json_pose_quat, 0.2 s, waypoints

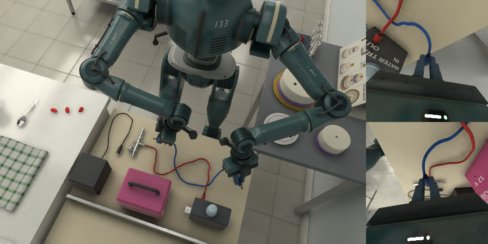R 388 -64 81, 6 -34 -94, 98 18 -1, 13. L 472 255 96, 27 20 -94, -61 80 0, 13. Base. Camera 827 100 1071, -47 -9 -88, -26 96 4
{"right": {"position": [0.388, -0.064, 0.081], "rotation": [0.133, 0.630, 0.756, -0.114], "gripper": 0.013}, "left": {"position": [0.472, 0.255, 0.096], "rotation": [0.162, -0.315, 0.934, 0.053], "gripper": 0.013}, "base": [0.000, 0.000, 0.000]}

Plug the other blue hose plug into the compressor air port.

{"right": {"position": [0.397, -0.070, 0.081], "rotation": [0.149, 0.508, 0.843, -0.093], "gripper": 0.000}, "left": {"position": [0.480, 0.239, 0.096], "rotation": [0.169, -0.166, 0.971, 0.023], "gripper": 0.000}}
